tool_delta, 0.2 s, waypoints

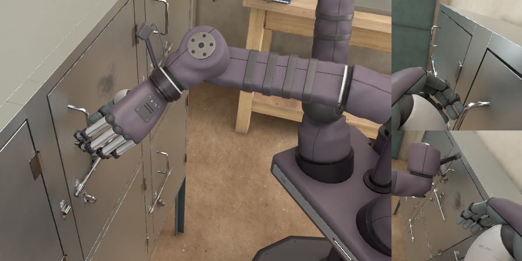R 113 452 902, 0 100 0, -88 0 -47, 114, tips 15 -24 137, 21 109 141, 4 109 141, -13 110 136, -28 111 118. L -170 594 630, -73 64 22, 29 0 96, 30, tips 15 -19 139, 21 -64 140, 4 -64 140, -12 -65 136, -27 -68 121. Camera 1938, 3 69 73, 100 -4 0

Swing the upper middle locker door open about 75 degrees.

R500500500500500500500 L500499500500500500496t500497500i500502500m500503500r500504500l500504500
